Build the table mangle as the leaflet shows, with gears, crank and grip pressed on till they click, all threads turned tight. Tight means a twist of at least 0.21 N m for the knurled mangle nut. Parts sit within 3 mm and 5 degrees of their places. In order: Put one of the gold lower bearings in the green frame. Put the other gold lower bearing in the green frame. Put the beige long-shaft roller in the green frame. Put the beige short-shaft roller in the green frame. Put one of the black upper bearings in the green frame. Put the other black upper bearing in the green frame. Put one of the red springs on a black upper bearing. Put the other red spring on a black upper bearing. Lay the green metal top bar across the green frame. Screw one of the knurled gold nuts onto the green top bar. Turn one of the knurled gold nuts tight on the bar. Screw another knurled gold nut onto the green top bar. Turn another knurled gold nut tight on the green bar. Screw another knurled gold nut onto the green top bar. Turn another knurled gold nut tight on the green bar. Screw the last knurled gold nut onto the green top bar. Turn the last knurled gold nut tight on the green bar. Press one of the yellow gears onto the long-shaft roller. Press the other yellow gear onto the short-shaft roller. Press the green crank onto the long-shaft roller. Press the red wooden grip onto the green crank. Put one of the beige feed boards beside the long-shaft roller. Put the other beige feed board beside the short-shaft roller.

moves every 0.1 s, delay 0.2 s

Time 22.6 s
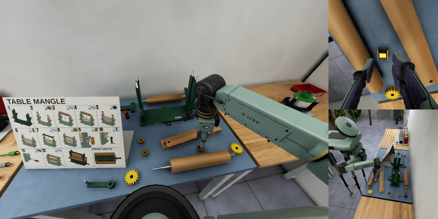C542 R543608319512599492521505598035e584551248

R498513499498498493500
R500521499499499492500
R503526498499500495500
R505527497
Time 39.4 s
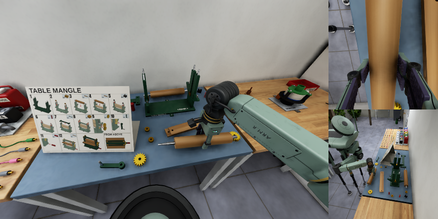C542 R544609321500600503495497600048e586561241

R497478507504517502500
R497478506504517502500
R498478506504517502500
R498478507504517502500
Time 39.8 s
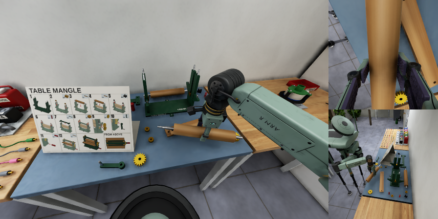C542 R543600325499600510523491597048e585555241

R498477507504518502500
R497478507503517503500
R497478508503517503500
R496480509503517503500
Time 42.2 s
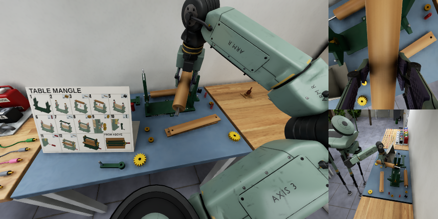C542 R523563361500597524594509467048e572540281

R493487516498517504500
R493487516499517504500
R493486516499517504500
R493486516498517503500
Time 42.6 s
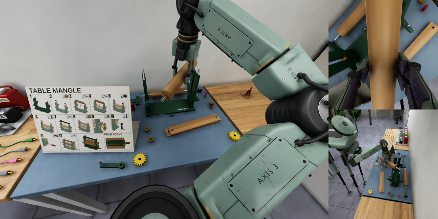C542 R520558369500598522581513443048e565536289

R492486517498517503500
R492487516498517503500
R493487516498518503500
R494487516498517503500
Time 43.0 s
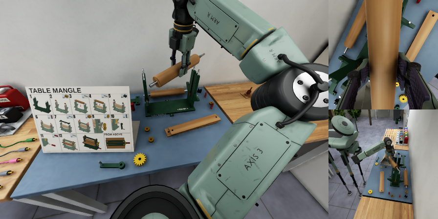C542 R517553377500598518562515423048e557531296

R493486517497517502500
R493489516497517502500
R493497514497517502500
R495508512496515501500
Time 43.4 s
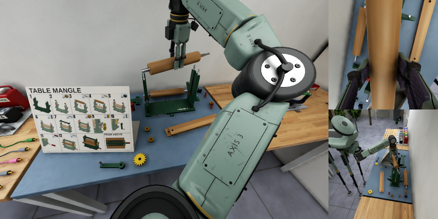C542 R514548384500599513538512408048e546528304

R495523512494511501500
R495533512493506500500
R496529510494502500500
R497519506496500500500
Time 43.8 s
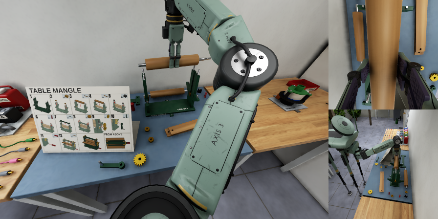C542 R511555390500600505518505402048e541532311

R499508502
R500500500500500500500
hold
hold
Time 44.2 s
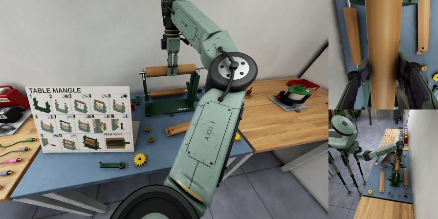C542 R510563393500600500518500402048e540535314

hold
hold
R500497499
R500496499
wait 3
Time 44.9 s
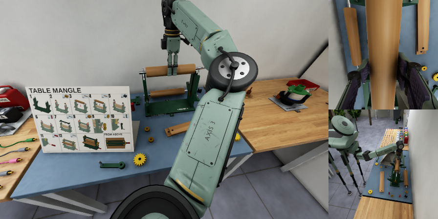C542 R510563393500600500518500402048e540535314

R500501499
R500505499
R500509500
R500513500
R500522499
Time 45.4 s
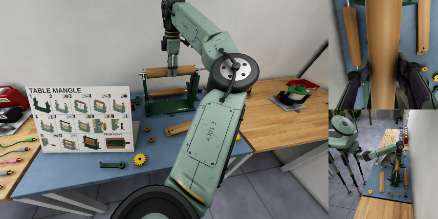C542 R510566393500600500517500402048e541536313

R501530499
R500540500
R500545500
R500539499
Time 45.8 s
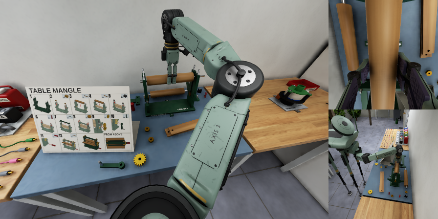C542 R510580393500600500517500402048e547541313

R500531499500500500500
R500521500e506514502
R500515500e504511502
R500510499
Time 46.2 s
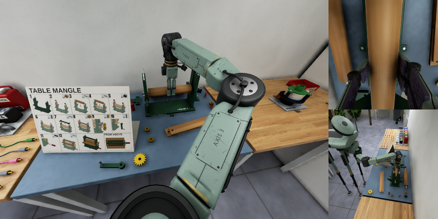C542 R510596393500600500517500402049e551549313

R500506499
hold
hold
R500501500500500501515
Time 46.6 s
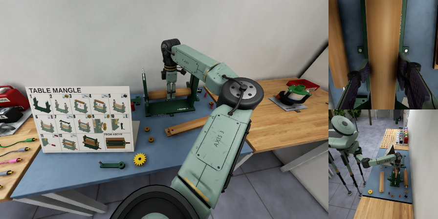C542 R510599393501600500517500402048e552550314

hold
hold
R500501500
hold
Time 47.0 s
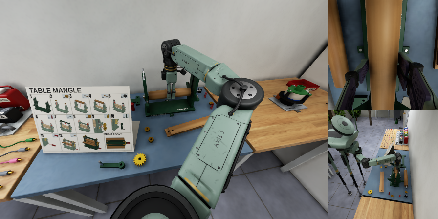C542 R510599393501600500517500402062e552550313

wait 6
R500500501
hold
R500501500
hold
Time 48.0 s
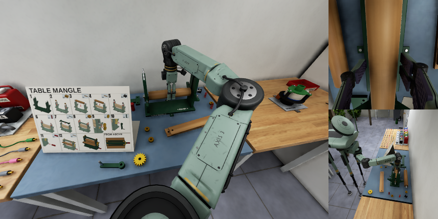C542 R510600393500600500517500402064e552551314

R500499500
R500495500
R500490500
R500480500
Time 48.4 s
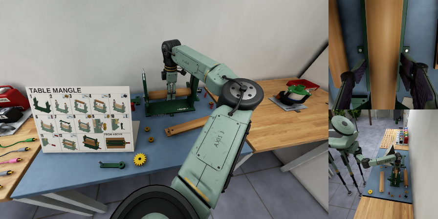C542 R510599393500600500517500402064e552550314

R501472501
R503466504
R507465509500500500503
R513467517501500500500
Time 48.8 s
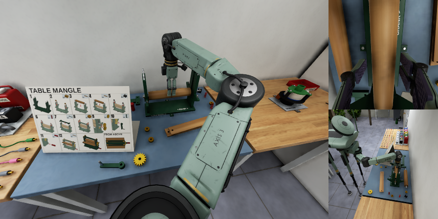C542 R511590393500600500517500402064e549545314

R520471525502499500500
R523477529503499501500
R521484527503499500500
R516490520
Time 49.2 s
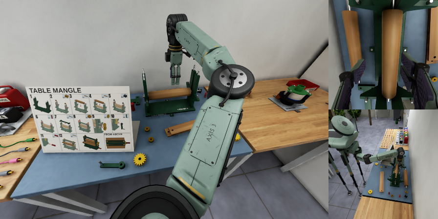C542 R518575402499600502518502402067e539542318

R510494512
R505498506
R502499502501500500500
R500500501
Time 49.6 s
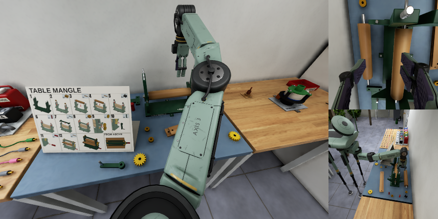C542 R524571409499600504519504402067e531542323

hold
B501500500
B508505500
B520514500
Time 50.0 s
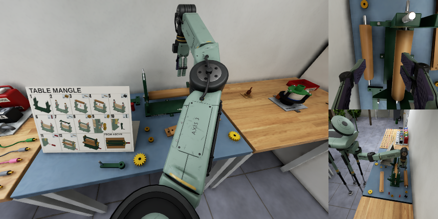C542 R524571410499600504519505402067e531542323

B531522500
B536526500
B533523499
B523516499
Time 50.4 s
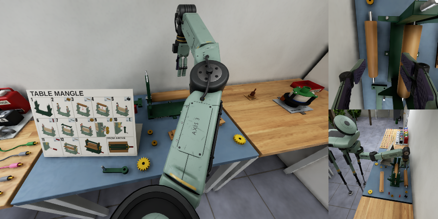C542 R524571410499600505519505402067e530542324

B509507500
hold
hold
hold
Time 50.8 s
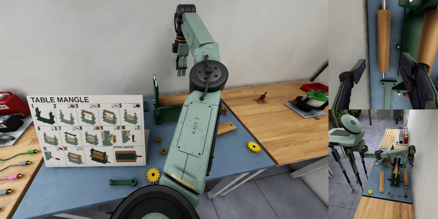C543 R524572410499600504519504402067e531542322

hold
hold
R500501500500500500505
R500508500501499500500
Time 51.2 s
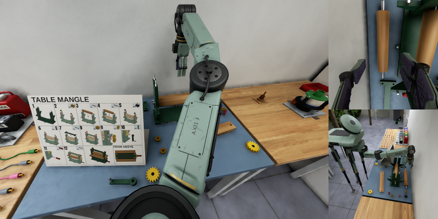C542 R524571410499600504519505402067e531542323

R500518500501498500500
R501533500502498500500
R500547501503499501500
R500554501503500501500
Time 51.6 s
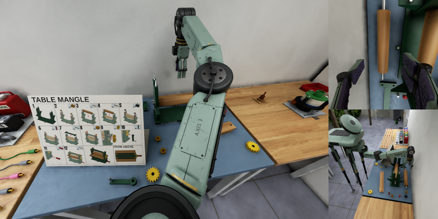C542 R524577410499600506521506402072e538545321

R499553501503500501500
R499554501503500501500
R500552502503500501500
R499545503
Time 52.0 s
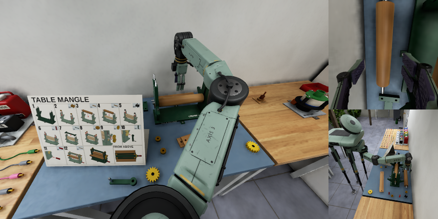C542 R524600410498599511521511403072e550555317

R499538504
R499525503
R500514502500500500460
R500505500500501500460
